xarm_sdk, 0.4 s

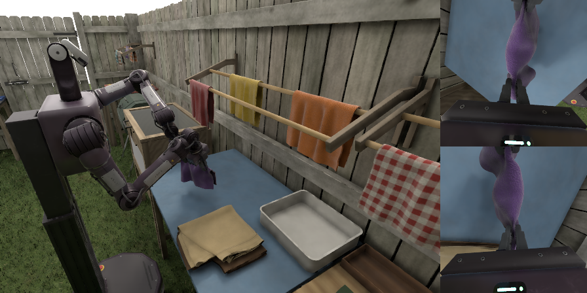R 545 -131 198, 35 9 -93, 85 38 36, 8. L 493 -5 198, 35 9 -93, -85 -38 -36, 9. Base. Camera 137 -1054 811, 43 79 -44, 88 -48 -1
right.set_servo_cartesian([544.8, -131.1, 198.2, 159.0, 3.3, 112.8])
right.set_gripper_position(59)
left.set_servo_cartesian([492.8, -4.7, 198.3, -159.1, -3.1, -67.1])
left.set_gripper_position(72)
base.move(0.0, 0.0, 0.0)

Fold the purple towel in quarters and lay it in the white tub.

right.set_servo_cartesian([543.0, -134.5, 211.6, 153.2, 1.7, 102.8])
right.set_gripper_position(37)
left.set_servo_cartesian([512.4, 5.6, 212.5, -153.4, -1.8, -76.7])
left.set_gripper_position(41)
base.move(0.0, 0.1, 0.0)
